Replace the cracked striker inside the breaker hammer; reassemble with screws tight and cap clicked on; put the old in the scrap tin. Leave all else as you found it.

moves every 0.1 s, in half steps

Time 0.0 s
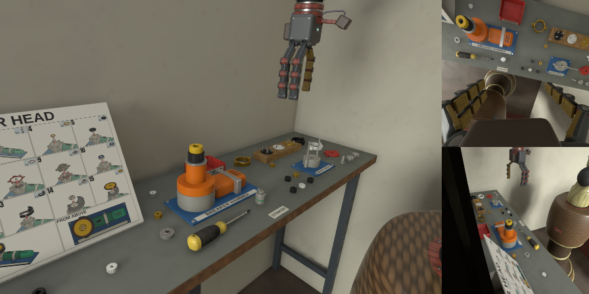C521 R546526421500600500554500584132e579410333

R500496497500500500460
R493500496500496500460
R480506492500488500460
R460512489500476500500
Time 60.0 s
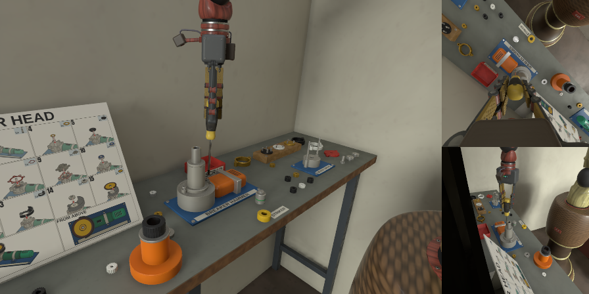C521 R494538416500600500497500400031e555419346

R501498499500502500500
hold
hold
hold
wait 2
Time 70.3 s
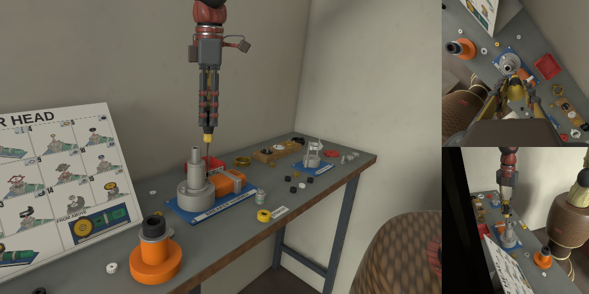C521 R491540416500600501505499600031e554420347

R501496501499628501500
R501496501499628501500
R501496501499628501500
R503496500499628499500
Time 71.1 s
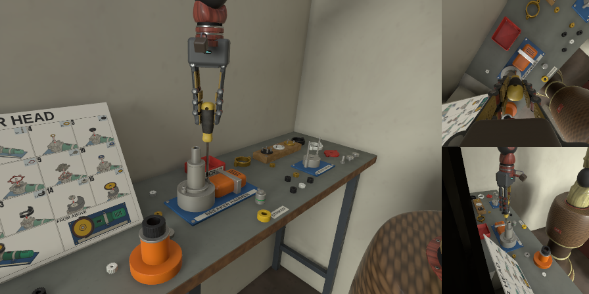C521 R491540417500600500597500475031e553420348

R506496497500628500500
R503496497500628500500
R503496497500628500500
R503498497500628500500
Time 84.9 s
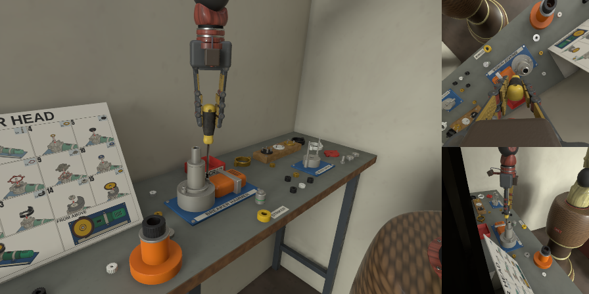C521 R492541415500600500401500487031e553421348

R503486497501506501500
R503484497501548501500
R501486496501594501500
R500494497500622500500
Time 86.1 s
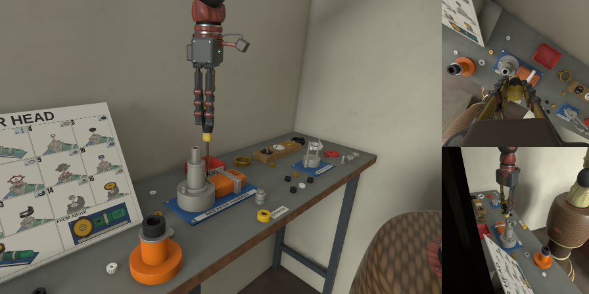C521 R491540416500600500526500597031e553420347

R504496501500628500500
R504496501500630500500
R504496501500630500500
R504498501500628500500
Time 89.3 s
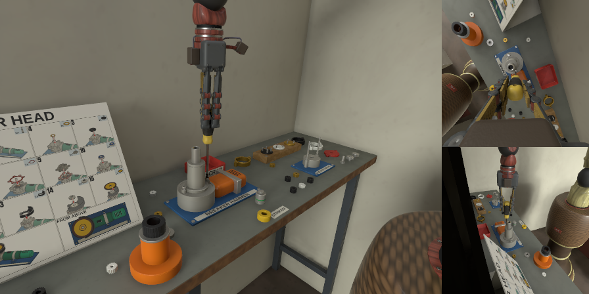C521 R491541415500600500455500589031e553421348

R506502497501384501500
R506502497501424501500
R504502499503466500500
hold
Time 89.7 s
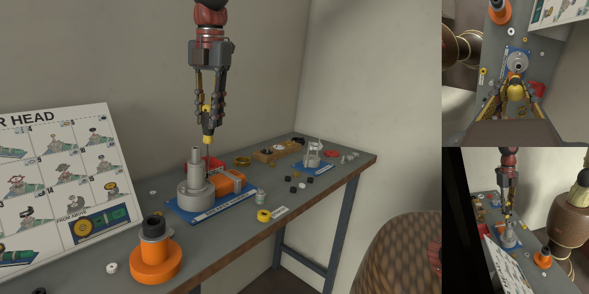C521 R491541415500600500415500553031e553420348

hold
R501496499
R503488500
R503470500
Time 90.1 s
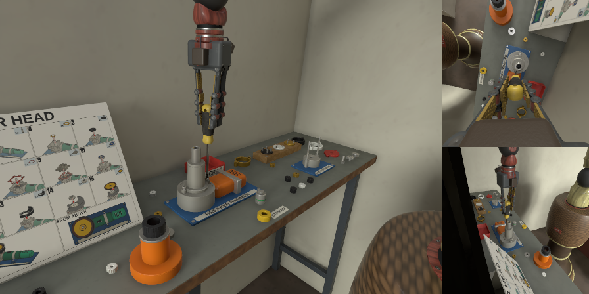C521 R491541415500600500415500552031e553420347

R503456497
R508456489504502499500
R513470479507504496500
R520486469511506491500
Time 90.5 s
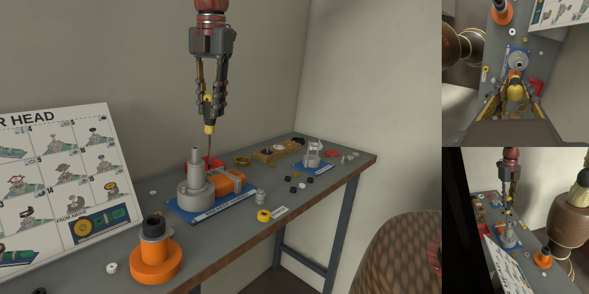C521 R492534414500600502415499553031e556417343

R525500458516508490500
R534520446520512486500
R541538436523514483500
R542562432524514482500
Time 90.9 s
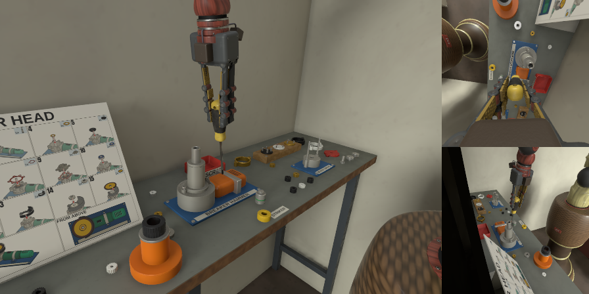C521 R497536405509599513419499558031e559415334

R541578433523514480500
R538584442520512483500
R534580452517512486500
R527564465511508489500
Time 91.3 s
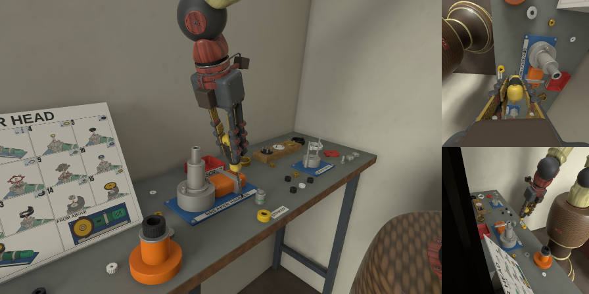C521 R505554392524593529425499566031e554419331

R520546472507506493500
R501528479497504503500
R489522477487502513500
R477524475477500520500e503506514
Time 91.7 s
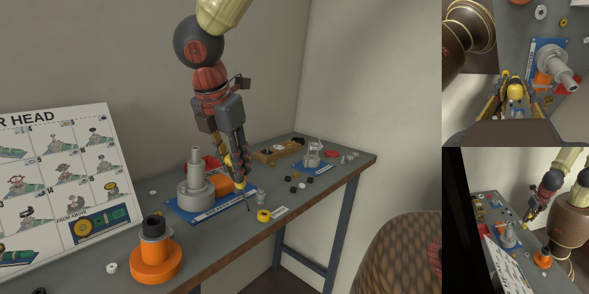C521 R506562387525593528427499568031e550421331

R473532470472500526500e504506518
R473538470470500527500e499508524
R474542472473500524500e490510527
R476546473479500521500e483516528
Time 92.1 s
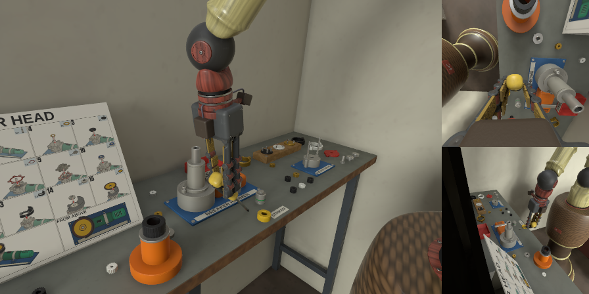C521 R500569381510599511427500568031e551422334

R479548476483500517500e477522528
R480550477486500514500e473526527
R483552480490500510500
R487554482494500506500
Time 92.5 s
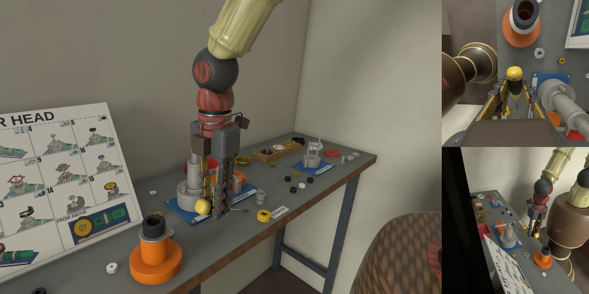C521 R496579376501600502427500568031e546426338

R487554484
R490552487
R494546492
R499534496
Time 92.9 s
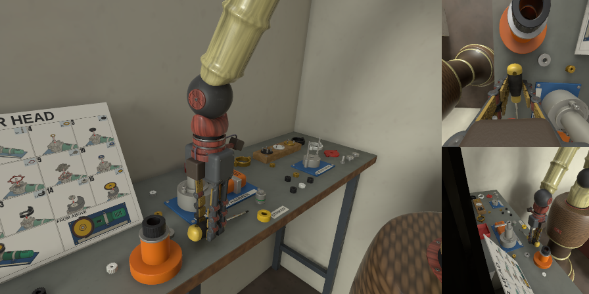C521 R493590373500600501427500568031e540432341

R501526496
R503514497
hold
hold
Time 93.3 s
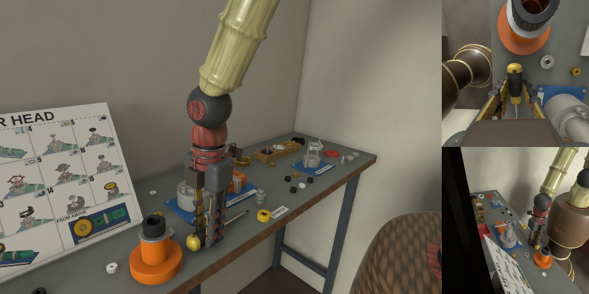C521 R493593373500600501427499568030e538434342

R504500499497502500510
R504498499497502500509
hold
R504498499
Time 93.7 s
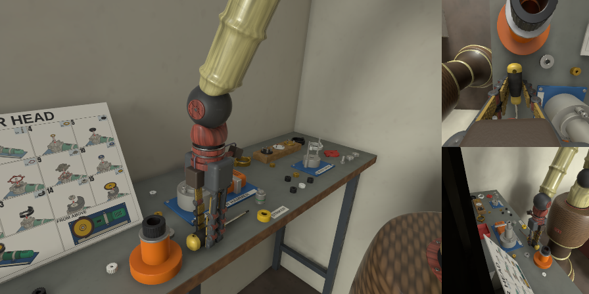C521 R493594373500600500427500568032e538434343

hold
R501494501500500500506
R501484501
R501472501
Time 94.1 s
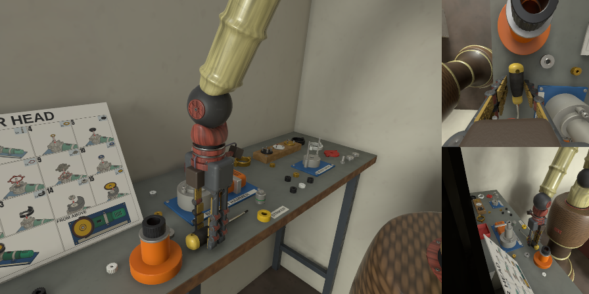C521 R493593373500600500427500568040e538434343

R503448500
R501428501
R499410513
R496402524500502500500
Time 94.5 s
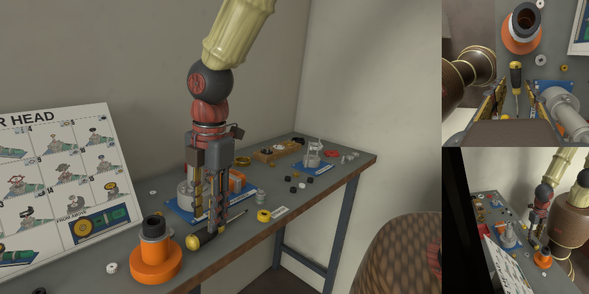C521 R493580374500600500427500568044e545427338

R492398542
R489400557500504500500
R483406574500506500500
R480414585499506499500
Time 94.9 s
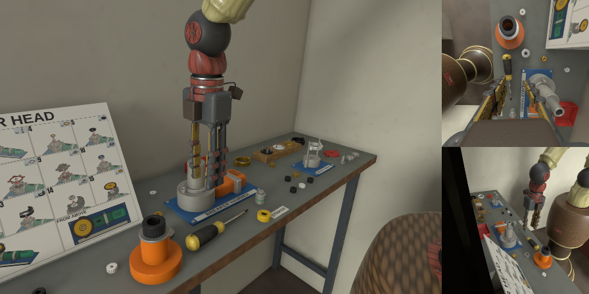C521 R490561384499600501429499570044e552421337

R479428592499506499500
R480440591500506500500
R485460581500506500500
R487474566501506501500
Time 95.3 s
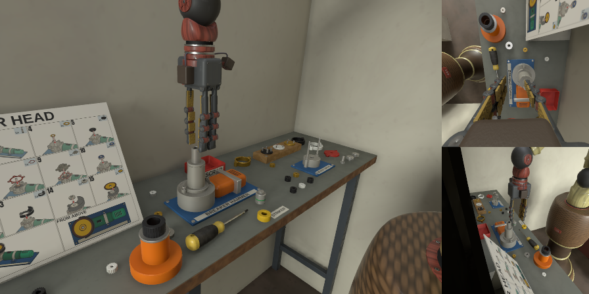C521 R486549402500600499432500573044e551421343

R492490548
R494498534503502500500
R497506517
R500508506
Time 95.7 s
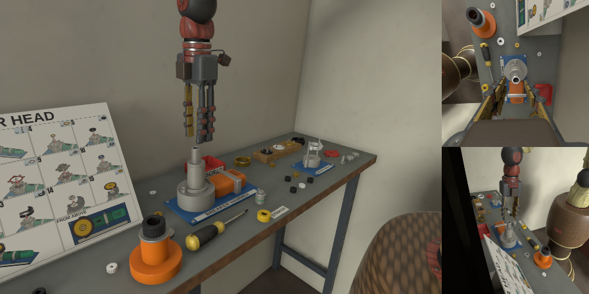C521 R484548410500600500433500575044e549423347

R501504499
R503502497
hold
hold
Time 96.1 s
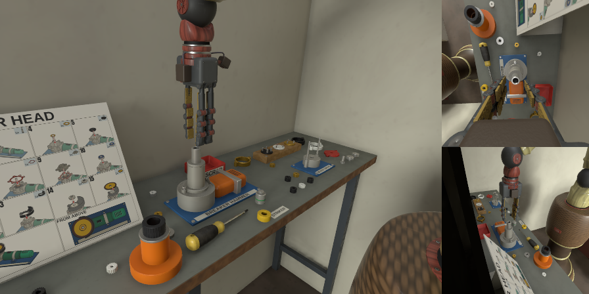C521 R484550410500600500433500574044e548424348

hold
R501528499
R501558499500500500465
R501566499
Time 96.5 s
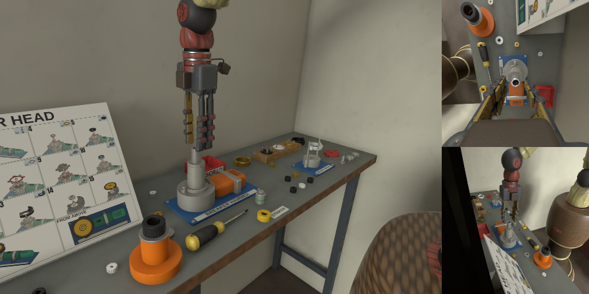C521 R485555409500600500433500574044e546426349

R499544501
R503518500
R506504497
hold
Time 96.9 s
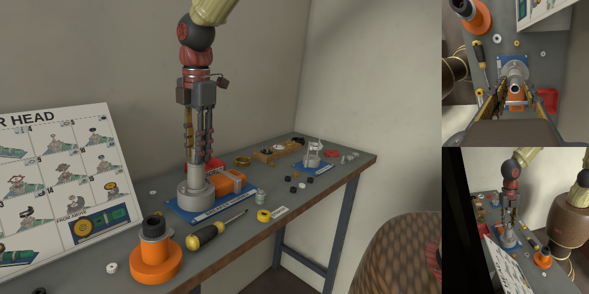C521 R484562410500600500433500574035e545428351

hold
hold
hold
hold
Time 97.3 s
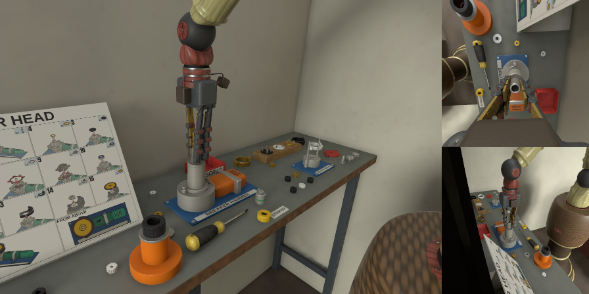C521 R484562410500600500433500574022e544428351

hold
R501474499
R501446499
R500410500
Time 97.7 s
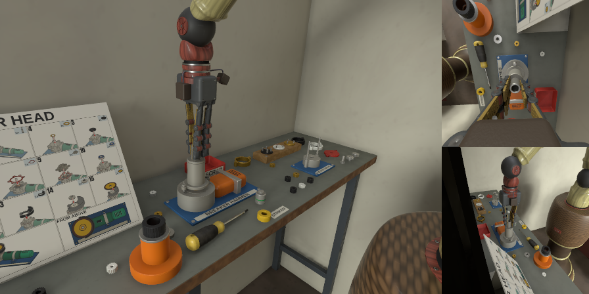C521 R484557410500600500433500574022e546426350

R501392499
R500384500
R501392501
R494416511
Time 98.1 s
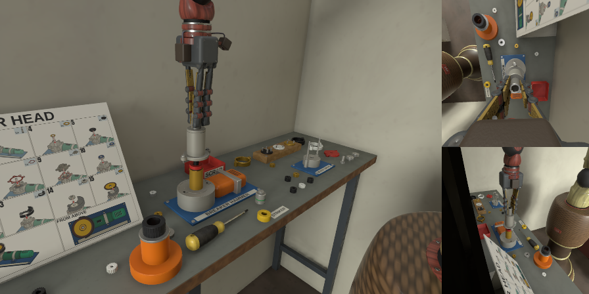C521 R484537410500600501433499574022e552420344

R487444521
R477478534
R470500547
R463526559
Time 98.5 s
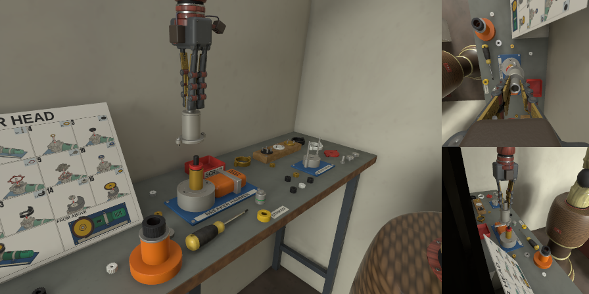C521 R480531416500600500433500574022e549421348

R458546568
R462568564
R466582554
R476592538
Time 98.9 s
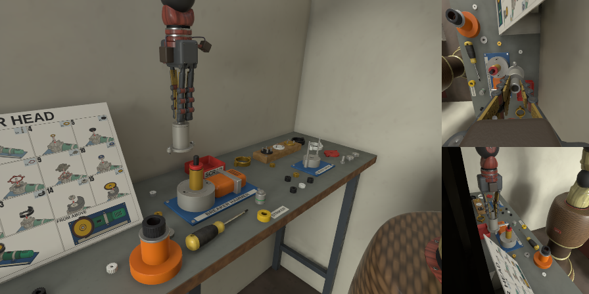C521 R472544429501600499433501575022e539432359

R483596525
R493596513
R500592503
R503578497
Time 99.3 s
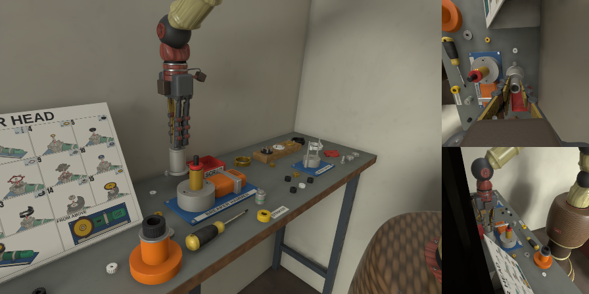C521 R469564433500600500433500575022e533442366

R503560497
R503540497
R503522497
R501508499
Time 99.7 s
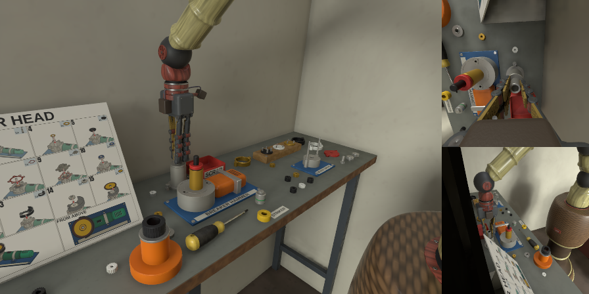C521 R469574433500600500433500574022e531446369

hold
hold
R500498497500500500511
hold
hold
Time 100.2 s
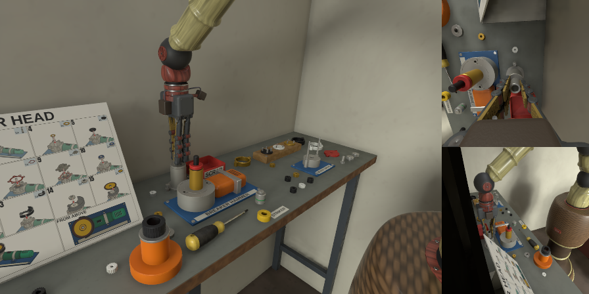C521 R469574433500600500433500575022e531447369

R503496497
hold
R501494499
R501486499
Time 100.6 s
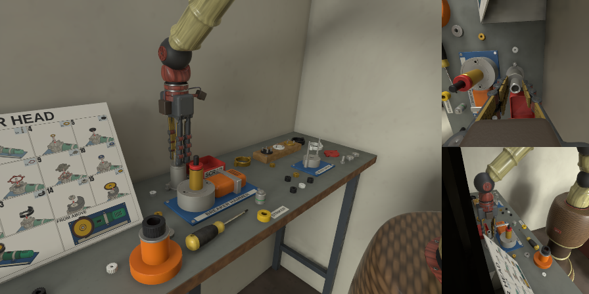C521 R469574433500600500433500574033e531446369

R501470499
R501446499
R503430494
R511428483
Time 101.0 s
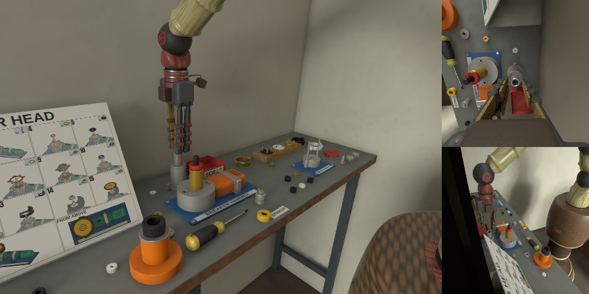C521 R470563432500600501433499575033e533442366

R523440466
R535456445
R544466431
R549478422
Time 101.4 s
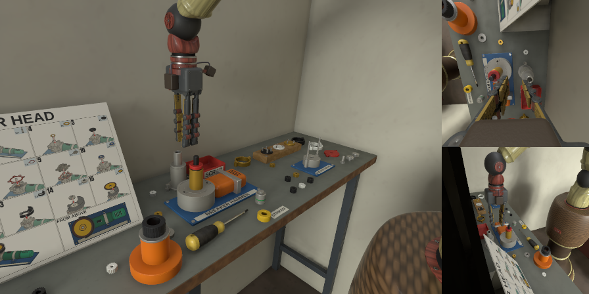C521 R477555421499600501433499574033e540433358

R549488425
R542504438
R530514456
R516528476
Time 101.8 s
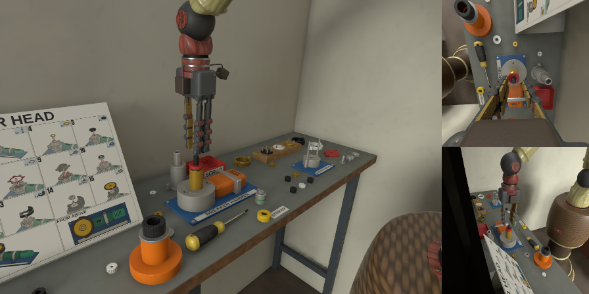C521 R484557410500600501433499575033e546427350

R507534490499500499467
R503532500
R503524500
R503512500
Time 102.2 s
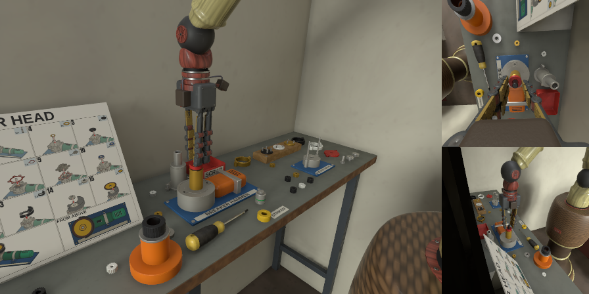C521 R484564410500600500433500575030e544429352

hold
R501496499
hold
hold
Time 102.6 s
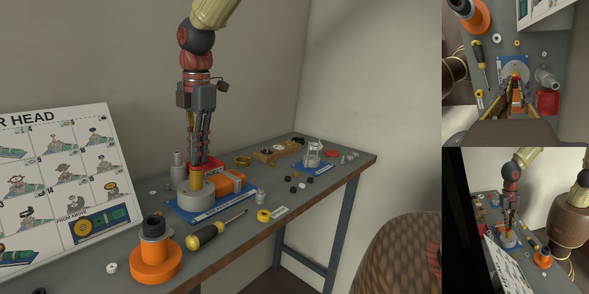C521 R484564409500600500433500575012e544429352

hold
R501476499
R500458497499502501500
R493454487499508501500
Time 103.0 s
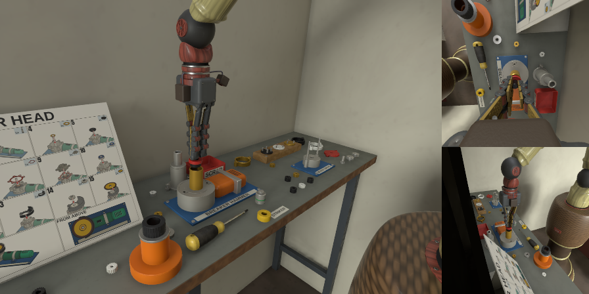C521 R484559409499600500434500575011e545427351

R487472473500516500500
R473490456501526499500
R460500444500534500500
R450510425500544500500
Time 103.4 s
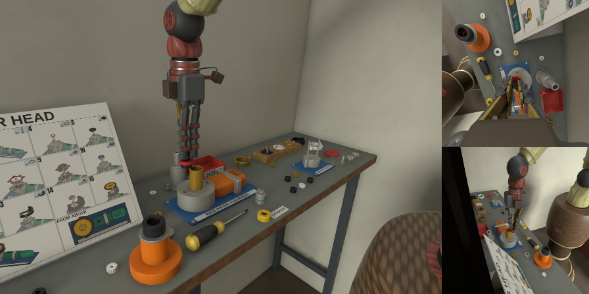C521 R477558400500600501450500586011e544426347

R443516415499550501500
R440522407499554501500
R440528410499554501500
R448536419499550501500
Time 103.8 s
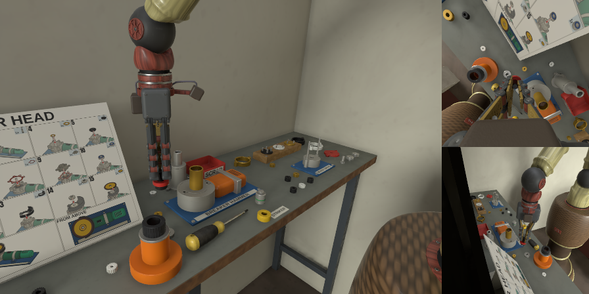C521 R465563382500600501484499599011e537428341

R456542434499542501500
R467546451499532501500
R477550466499522501500
R491558483499512501500
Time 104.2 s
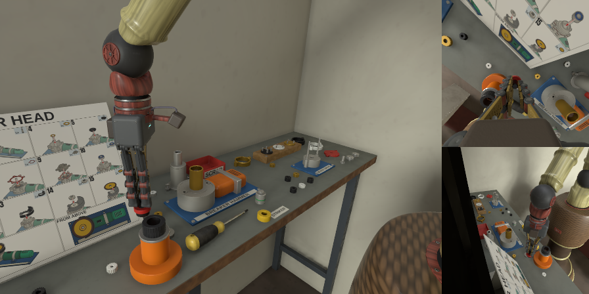C521 R459572373500600500504500600011e529433338

R499564496
R503562500
R504556501
R504540501
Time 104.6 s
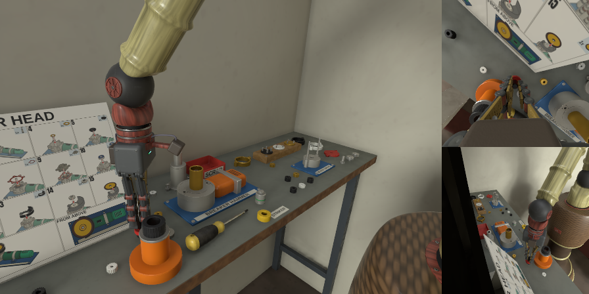C521 R458586373500600500506500600011e523439341

R503524500
hold
R503500500
hold
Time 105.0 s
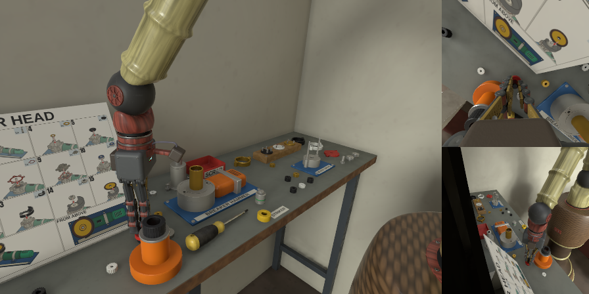C521 R458588373500600500506500600011e522441341

hold
R503498500500500500512
hold
hold
hold
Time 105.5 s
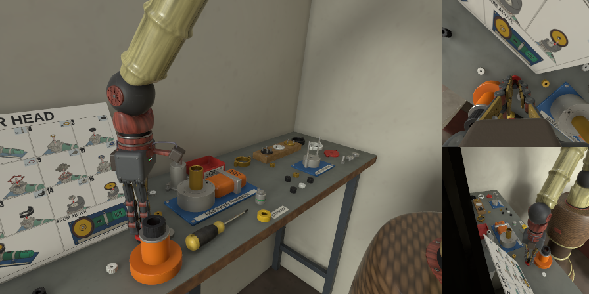C521 R458589373500600500506500600014e522441341

hold
R503492500500500500508
R503484500
R503470500
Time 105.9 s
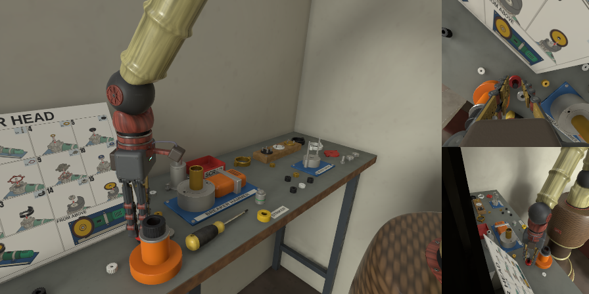C521 R458588373500600500506500600031e522441341

R503450500
R501434501
R503424500
R506422503500500500525
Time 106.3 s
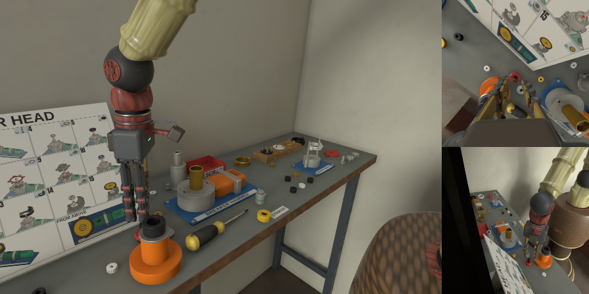C521 R458576373500600500506500600031e527435339

R511432514500494500500
R518444527500484500500
R531458542499474499500
R543468556499466499500
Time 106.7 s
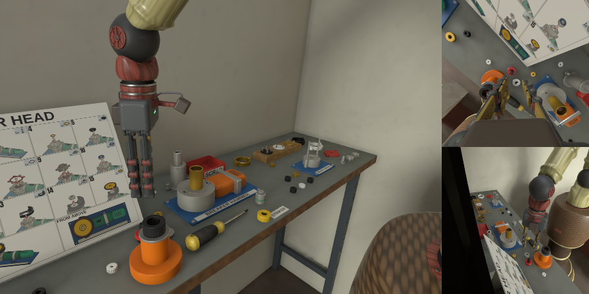C521 R461565377500600500496500600038e534429338

R554476573500456500500
R562482585500448500500
R567488592500446500500
R565492590501446499500
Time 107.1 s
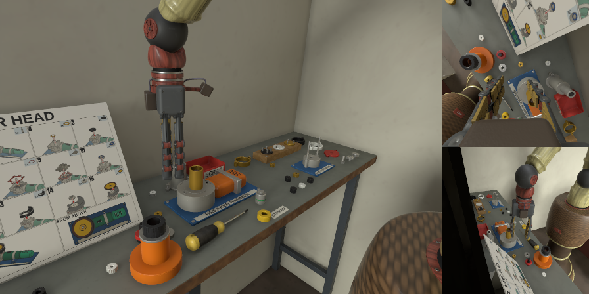C521 R473562393499600499463501593056e540428344

R558500581503450500500
R548504565503458500500
R537512548501468499500
R527516535501478499500
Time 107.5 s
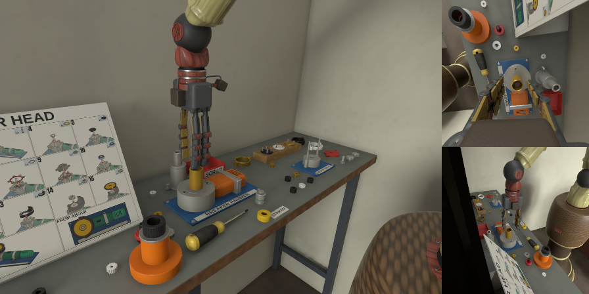C521 R482562406499600500439500579056e543428351

R516524518
R506528506501496501500
R501534499
R501534499500500500465
